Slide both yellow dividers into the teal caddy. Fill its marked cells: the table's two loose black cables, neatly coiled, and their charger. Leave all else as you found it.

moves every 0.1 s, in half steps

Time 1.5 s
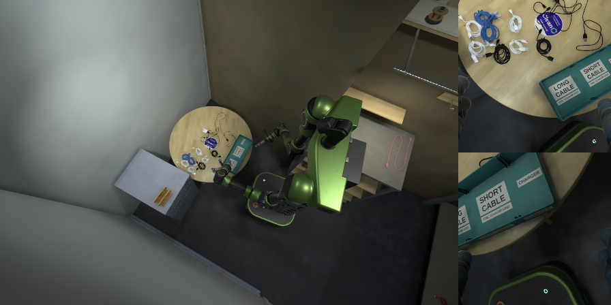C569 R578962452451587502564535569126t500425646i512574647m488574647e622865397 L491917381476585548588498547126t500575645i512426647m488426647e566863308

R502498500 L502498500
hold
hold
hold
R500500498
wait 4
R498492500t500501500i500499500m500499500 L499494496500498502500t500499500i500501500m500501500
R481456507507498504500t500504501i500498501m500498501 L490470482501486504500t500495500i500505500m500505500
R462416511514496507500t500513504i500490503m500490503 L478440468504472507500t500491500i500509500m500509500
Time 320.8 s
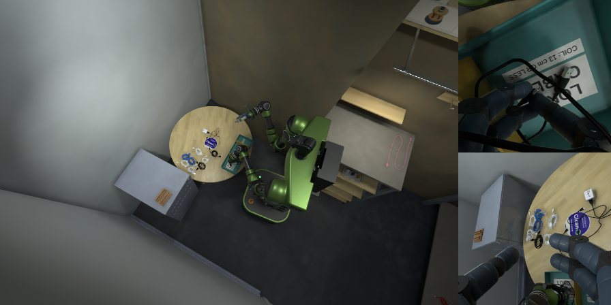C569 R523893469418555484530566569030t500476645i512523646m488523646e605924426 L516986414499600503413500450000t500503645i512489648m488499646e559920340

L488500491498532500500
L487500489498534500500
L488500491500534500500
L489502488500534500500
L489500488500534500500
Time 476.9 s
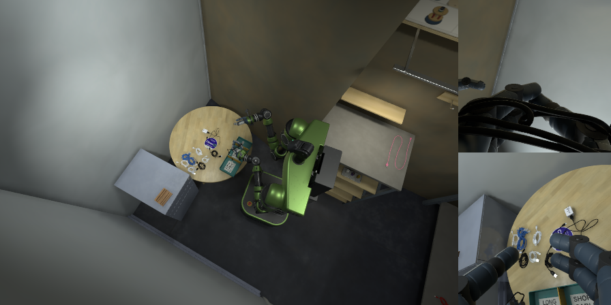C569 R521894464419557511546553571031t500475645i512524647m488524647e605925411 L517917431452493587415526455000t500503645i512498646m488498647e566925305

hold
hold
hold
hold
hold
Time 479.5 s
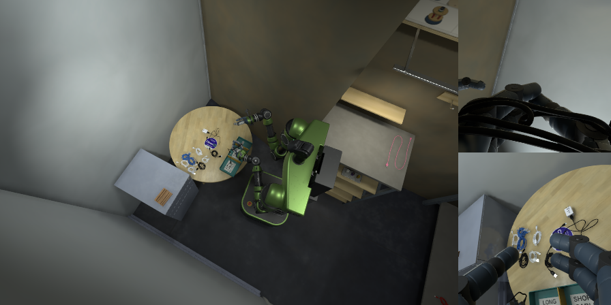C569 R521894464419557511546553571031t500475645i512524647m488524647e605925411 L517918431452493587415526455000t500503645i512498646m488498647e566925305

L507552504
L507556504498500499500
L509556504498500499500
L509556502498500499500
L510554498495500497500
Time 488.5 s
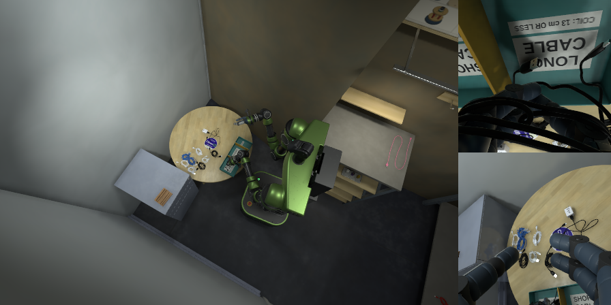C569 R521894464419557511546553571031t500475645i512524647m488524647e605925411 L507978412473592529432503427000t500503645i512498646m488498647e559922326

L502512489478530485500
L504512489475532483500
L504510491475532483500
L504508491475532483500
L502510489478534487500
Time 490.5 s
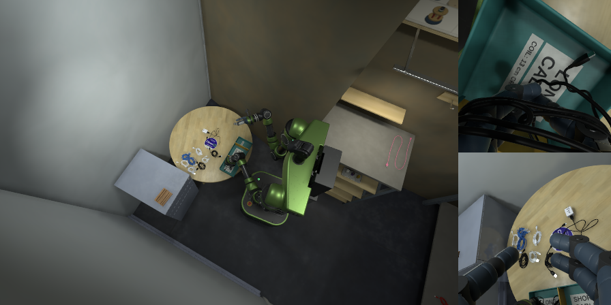C569 R521894464419557511546553571031t500475645i512524647m488524647e605925411 L509985406500600500400500506000t500503645i512498646m488498647e558923324

hold
hold
hold
L500498498500504500500
L496498501500514500500
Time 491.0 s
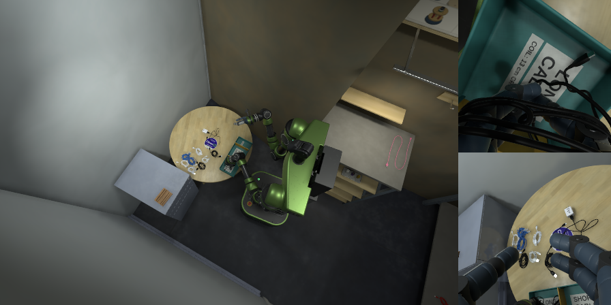C569 R521894464419557511546553571031t500475645i512524647m488524647e605925411 L509985406500600500400500506000t500503645i512498646m488498647e558923324

L493496504500528500500
L491496504500536500500
L491496504500540500500
L491500504500542502500
L493502504502542501500
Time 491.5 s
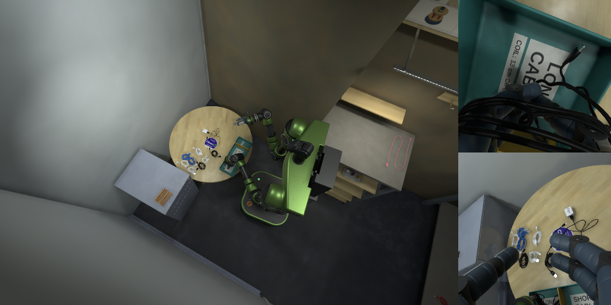C569 R521894464419557511546553571031t500475645i512524647m488524647e605925411 L508984407500600500404500527000t500503645i512498646m488498647e558923323

L496506501502542500500
L498508500502542500500
L500512498500542500500
L501514498500540500500
L503512497500528500500
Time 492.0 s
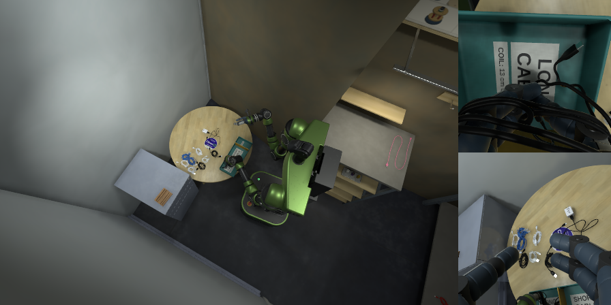C569 R521894464419557511546553571031t500475645i512524647m488524647e605925411 L507986407500600500416500555000t500503645i512498646m488498647e558924320

hold
hold
hold
hold
hold
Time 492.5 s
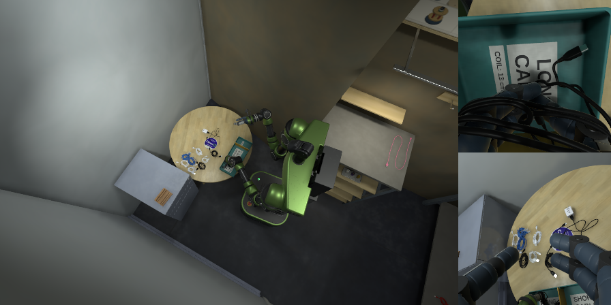C569 R521894464419557511546553571031t500475645i512524647m488524647e605925411 L507988407500600500422500562000t500503645i512498646m488498647e558924319

hold
hold
hold
hold
Lt500491496i500505497m500505498
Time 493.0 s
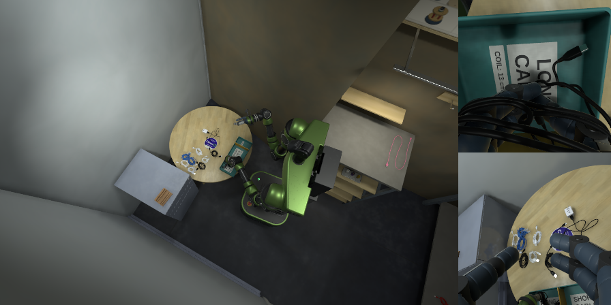C569 R521894464419557511546553571031t500475645i512524647m488524647e605925411 L507988407500600500422500562000t500503645i512498646m488498647e558924319

Lt500487494i500504499m500504498
Lt500476493i500505501m500505501
Lt500468491i500494507m500496506
Lt500462486i500496507m500493507
Lt500466483m500495505
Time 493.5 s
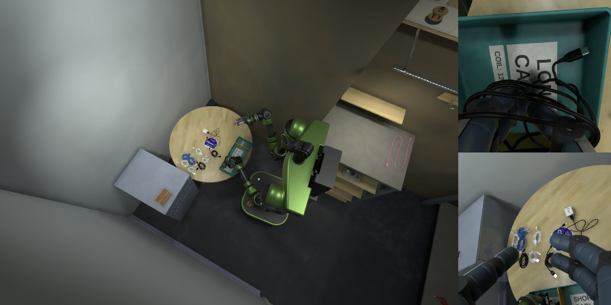C569 R521894464419557511546553571031t500475645i512524647m488524647e605925411 L507988407500600500422500562000t500487646i512485655m488486654e558924319

Lt500474484i500505501m500505501
Lt500481487m500509499
Li500510499
hold
Lt500482488
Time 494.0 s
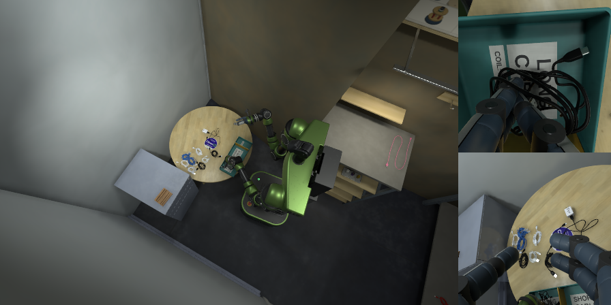C569 R521894464419557511546553571031t500475645i512524647m488524647e605925411 L507988407500600500422500562000t500481645i512480657m488480657e558924319

L500492498i500511498
L498482500t500482488i500509498
L498470500t500484489i500509499
L496462501i500511498
L498454500t500484489
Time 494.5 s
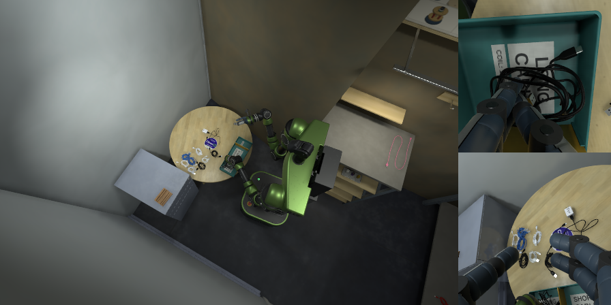C569 R521894464419557511546553571031t500475645i512524647m488524647e605925411 L507985407500600500422500562000t500480644i512479658m488480657e558924319

L498444500i500506499
L500438500i500506499
L500434498
L500446498
L500466498
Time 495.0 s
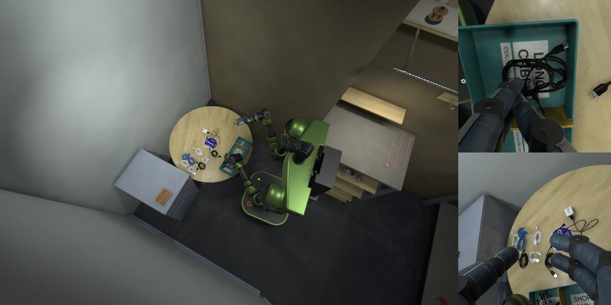C569 R521894464419557511546553571031t500475645i512524647m488524647e605925411 L506972408500600500422500562000t500480644i512479657m488480657e558924319

Lm500509499
Lt500484488
hold
Lt500484488i500507500m500509499
L500498498503500503500t500484487i500506500
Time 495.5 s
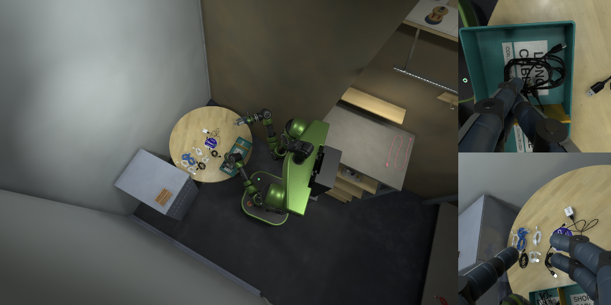C569 R521894464419557511546553571031t500475645i512524647m488524647e605925411 L506970408500600500422500562000t500480644i512479657m488479657e558924320

L494496499510498514500t500483486m500508499
L489494498519496526500t500483485i500508499m500507499
L485494499525492535500t500483486i500511499m500504500
L483494498528492539500t500484486
L481494498528492541500i500509499m500503500
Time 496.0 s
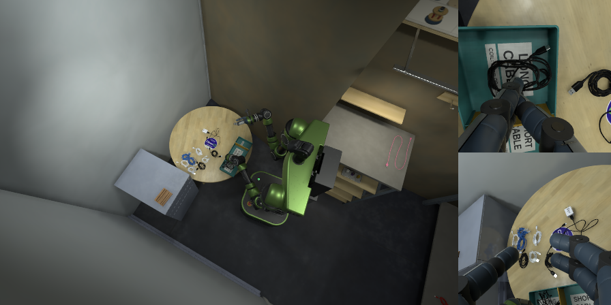C569 R521893464419557511546553571031t500475645i512524647m488524647e605925411 L504969408483598511421479558000t500481643i512479658m488478658e562925313

L481494498528492541500t500484486
L482496500528492541500t500484486m500506499
L482496500528492541500i500508499m500507499
L482496500528492541500t500484485m500506499
L482498500526492539500m500502500
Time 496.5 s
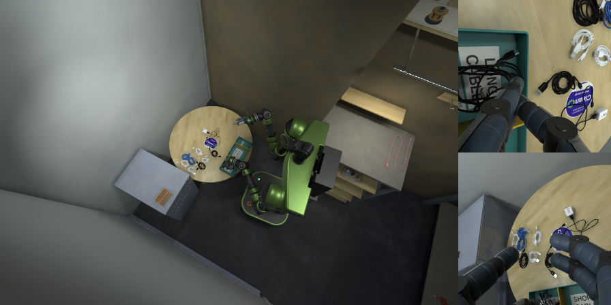C569 R521893464419557511546553571031t500475645i512524647m488524647e605925411 L498968409455585528429447546000t500482642i512480658m488479657e565925304

L485504499523494536500t500484485m500502500
L488510501520496530500t500484485i500507499m500502500
L494520501515498521500t500484485m500505500
L496528501t500484485m500506499
L498534500505500505500t500484484
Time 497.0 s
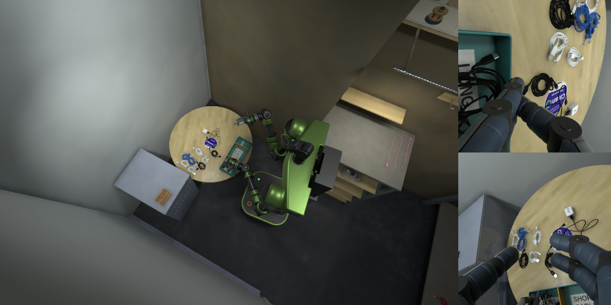C569 R521893464419557511547553571031t500475645i512524647m488524647e605925411 L496970409439571536439429536000t500482641i512480657m488479658e566925302

L498536500503500503500m500502500
L500538498503500503500m500505500
L500540498501500504500t500483486m500507499
L500540498501500504500t500482487i500507499m500508499
L500538500501500504500t500481488i500508499m500508499
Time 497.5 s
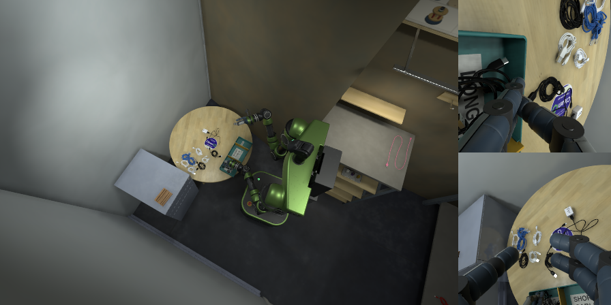C569 R521893464419557511547553571031t500475645i512524647m488524647e605925411 L495979409437568537442427535000t500483641i512481657m488481657e565925305

L502526500
Lt500481488m500511498
Lt500482488i500509499m500514498
Li500510498m500516497
Lt500483488m500517497
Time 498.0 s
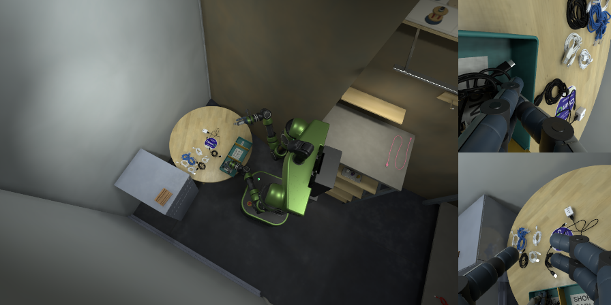C569 R521893464419557511546553571031t500475645i512524647m488524647e605925411 L495982409436567538442426534000t500480642i512479658m488478658e565925306

Lt500483489m500520496
Li500507499m500520495
Lt500484489i500506500m500522495
L500492498t500481487m500521494
L501478498t500480486i500510498m500510498
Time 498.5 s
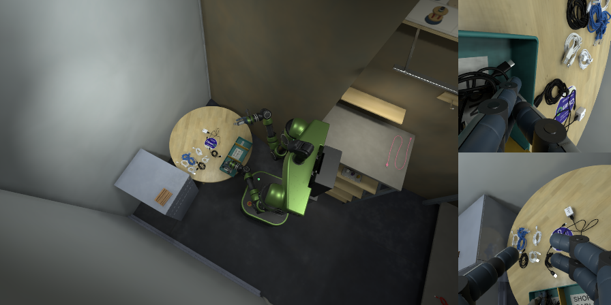C569 R521894464419557511546553571031t500475645i512524647m488524647e605925411 L495982409436567538442426534000t500478643i512477658m488480657e565925306

L501464496t500482487i500514498m500507499
L503454495m500507499
L504446489t500485489
L505440478t500483488
L509430467t500484489m500509499
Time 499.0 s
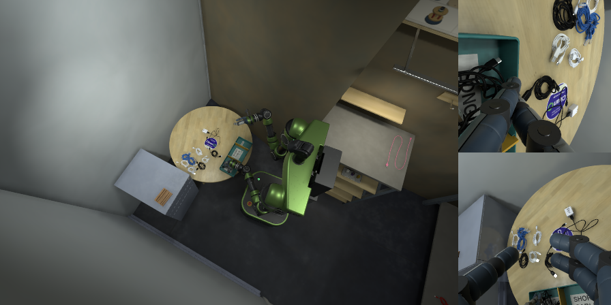C569 R521894464419557511546553571031t500475645i512524647m488524647e605925411 L496973408436567538442426535000t500477643i512477658m488478657e566925301

L508422457t500483488
L509418453t500486490i500514497
L509416451t500484489i500514496m500509499
L507430459t500486490i500513496m500508499
L504456474t500485489
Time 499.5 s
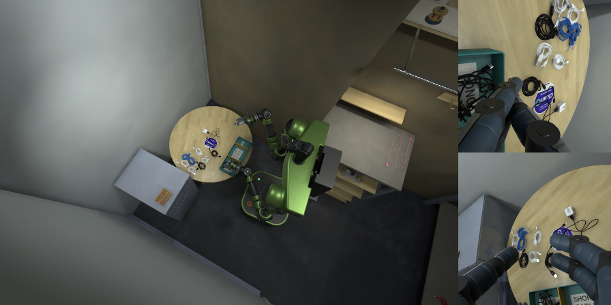C569 R521893464419557511546553571031t500475645i512524647m488524647e605925411 L498957399436567538442426535000t500476642i512479657m488476658e570924290

Lt500487491i500506498
Li500508498
Li500507499m500509499
hold
Lt500492493m500512499
Lt500506502i500502500m500503500
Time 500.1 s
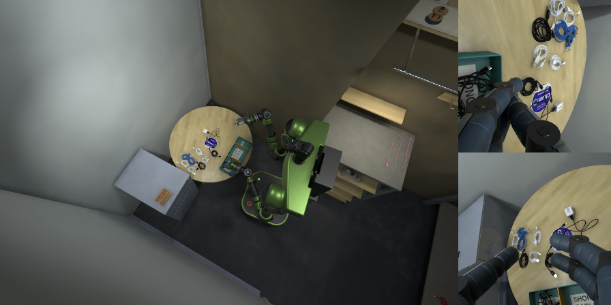C569 R521893464419557511547553571031t500475645i512524647m488524647e605925411 L498955397436567538442426535000t500476642i512479656m488475658e571924289

Lt500537513i500478501m500488500
Lt500568513i500463498m500461494
Lt500588504i500449492m500453491
Lt500569492i500466492
Lm500483495
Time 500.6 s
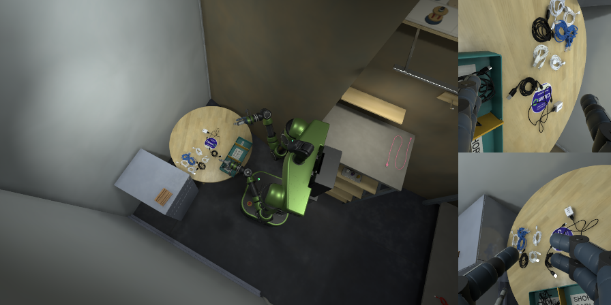C569 R521893464419557511547553571031t500475645i512524647m488524647e605925411 L498955397436567538442426535117t500566649i512432651m488432651e571924289

Lt500517493i500493497m500491496
Li500496497m500493496
Lt500502499i500496497m500497498 B500500501
Lm500498499 B503499510
Lm500495498 B509497526
